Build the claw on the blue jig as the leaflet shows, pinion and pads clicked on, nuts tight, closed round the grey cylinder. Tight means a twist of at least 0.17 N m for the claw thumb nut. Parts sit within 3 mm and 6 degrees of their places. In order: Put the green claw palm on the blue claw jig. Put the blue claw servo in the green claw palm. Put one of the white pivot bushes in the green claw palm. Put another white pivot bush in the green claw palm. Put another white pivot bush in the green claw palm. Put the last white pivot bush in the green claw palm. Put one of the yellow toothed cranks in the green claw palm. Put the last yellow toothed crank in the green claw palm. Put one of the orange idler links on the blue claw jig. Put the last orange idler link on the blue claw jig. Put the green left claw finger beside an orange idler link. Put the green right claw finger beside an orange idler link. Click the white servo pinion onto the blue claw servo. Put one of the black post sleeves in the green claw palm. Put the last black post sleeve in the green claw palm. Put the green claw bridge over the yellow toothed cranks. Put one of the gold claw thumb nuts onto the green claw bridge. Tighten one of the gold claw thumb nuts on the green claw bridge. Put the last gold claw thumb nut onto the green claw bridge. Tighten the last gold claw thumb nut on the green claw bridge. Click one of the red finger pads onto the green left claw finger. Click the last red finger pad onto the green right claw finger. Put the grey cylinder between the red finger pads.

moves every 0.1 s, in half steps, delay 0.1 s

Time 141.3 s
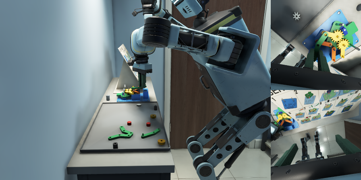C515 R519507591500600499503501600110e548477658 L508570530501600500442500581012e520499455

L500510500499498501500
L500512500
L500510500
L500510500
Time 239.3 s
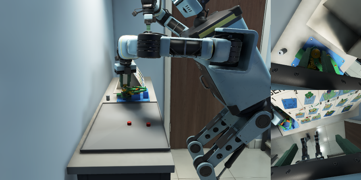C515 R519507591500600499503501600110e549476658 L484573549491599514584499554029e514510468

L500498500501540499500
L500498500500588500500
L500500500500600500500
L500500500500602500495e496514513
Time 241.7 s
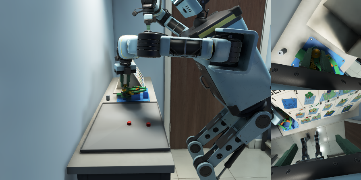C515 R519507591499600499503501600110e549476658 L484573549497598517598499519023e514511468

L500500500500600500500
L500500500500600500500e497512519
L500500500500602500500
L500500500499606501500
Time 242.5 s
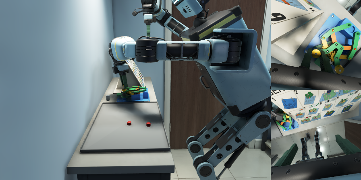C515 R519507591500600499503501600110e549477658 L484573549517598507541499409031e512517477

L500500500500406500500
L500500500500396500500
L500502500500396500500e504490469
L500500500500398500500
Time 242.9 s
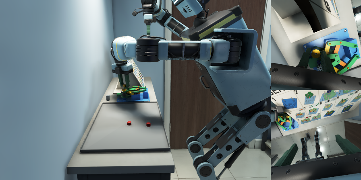C515 R519507591500600499503501600110e549477658 L484574549508598515592499460030e513514471

L500498500500398500500
L500500500500398500500e504482487
L499500501500398500500
L499500501500398500500e502478504
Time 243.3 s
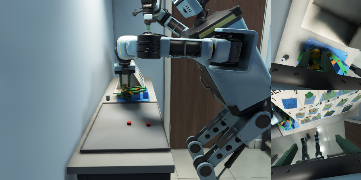C515 R519507591500600499504501600110e549477658 L484573549495599516594499535030e514511468

L500500500501444499488
L500498500501526499500
L501500499500582500500
L500500500500600500500e499514501
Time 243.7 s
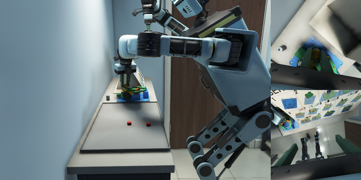C515 R518507591500600499503501600110e549477658 L484573549496599517595499531023e514511468

L500500500500602500500
L501500501500600500495
L501500501500602500500e497512521
L501500501500604500500
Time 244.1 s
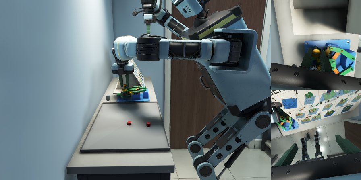C515 R518507591500600499503501600110e549477658 L484573549509598515590499456022e513514471

L501500501500604500500
L501500501500606500500e497506535
L501500501500580500510
L501500501501500501508
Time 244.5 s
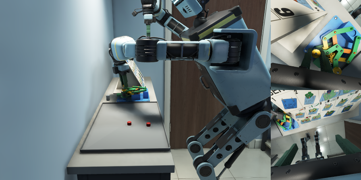C515 R518507591500600499503501600110e549477658 L484573549517598506539499408022e512516478

L501500501501428501500e503496470
L499502499500398500500
L497500500500394500500e504486469
L500502500500396500500
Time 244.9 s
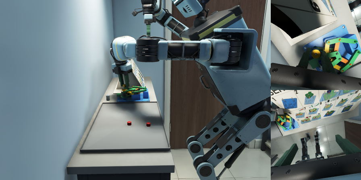C515 R519507591500600499503501600110e549476658 L484574549509598515587499450030e513515471

L500500500500398500500
L500500500501398499500e504482484
L500500500501398499500
L500498500500400500500
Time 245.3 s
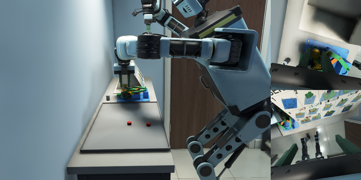C515 R519507591500600499503501600110e549477658 L484573549497598517597499524030e514511468

L500500500500404500500e500480508
L499500501500438500500
L500500500500476500500
hold
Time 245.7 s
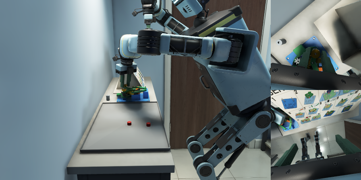C515 R519507591500600499504501600110e549477658 L484574549489599513575499566030e514508469

hold
L500500500500544500488
L500500500500586500500
L500500500500600497500e499518499
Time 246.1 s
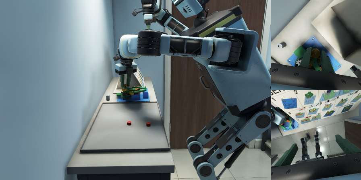C515 R519507591500600499503501600110e549477658 L484573549494599516592499539024e514511468

L501500501499600499500
L501500501500602500500
L500500500501602501495e496514516
L501500501501602501500
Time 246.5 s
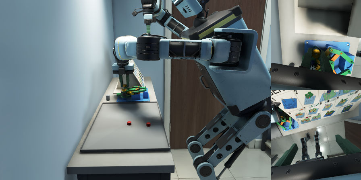C515 R518507591500600499504501600110e549477658 L484573549508598516594499465023e513514470

L500500500500604500500
L500500500500606500500e496508537
L500500500501604501510
L500500500501542501508
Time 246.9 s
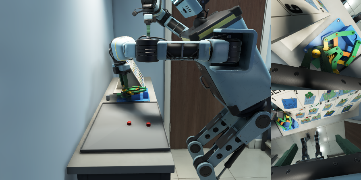C515 R519507591499600499503501600110e549477658 L484573549517598507541499409030e512516477

L500502500500456500500e502492483
L500502500499408501500
L500500500500396500500
L500500500500396500500e504488469
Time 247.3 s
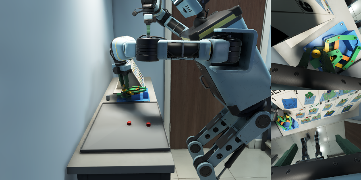C515 R519507591500600499503501600110e549477658 L484574549511598514581499442030e513515472

L499500501500396500500
L499500501500398500500
L499500499500400500500e504480487
L500500500500400500500
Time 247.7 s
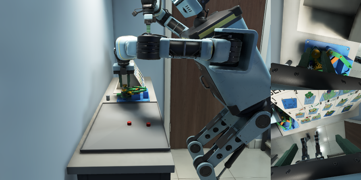C515 R519507591500600499504501600110e549477658 L484574549498599517599499515030e514511468

L500500500500400500500
L500498500500436500488
L500500500501516499500e501498496
L500502500501578499500
